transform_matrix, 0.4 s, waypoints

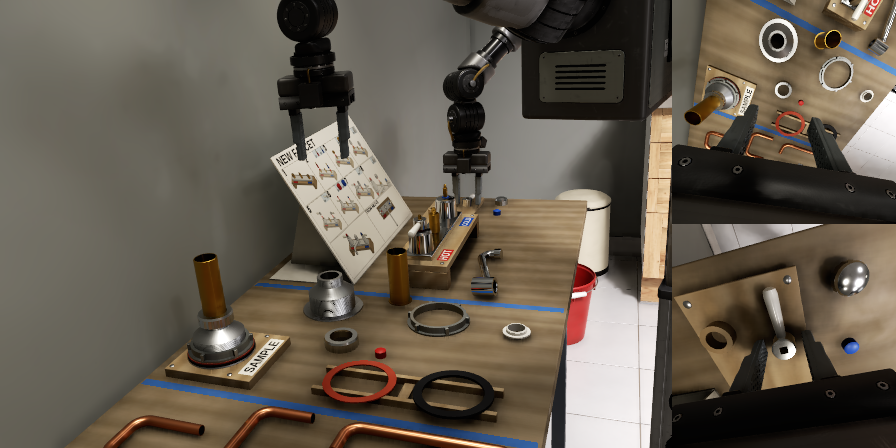R 467 -325 28, -1 6 -100, -97 -23 0, 42. L 400 329 319, 0 0 -100, -92 -39 0, 59. Base. Camera -238 1139 553, 58 -75 -33, -81 -58 -10
right matrix: 0.227 -0.974 -0.008 0.467 -0.972 -0.227 0.056 -0.325 -0.056 -0.005 -0.998 0.028; gripper: 0.042
left matrix: 0.391 -0.920 -0.002 0.400 -0.920 -0.391 0.004 0.329 -0.004 0.000 -1.000 0.319; gripper: 0.059
base: 0.000 0.000 0.000

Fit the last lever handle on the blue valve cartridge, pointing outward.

right matrix: 0.226 -0.974 -0.008 0.468 -0.972 -0.226 0.056 -0.325 -0.056 -0.005 -0.998 0.027; gripper: 0.002
left matrix: 0.391 -0.920 -0.002 0.401 -0.920 -0.391 0.004 0.329 -0.004 0.000 -1.000 0.319
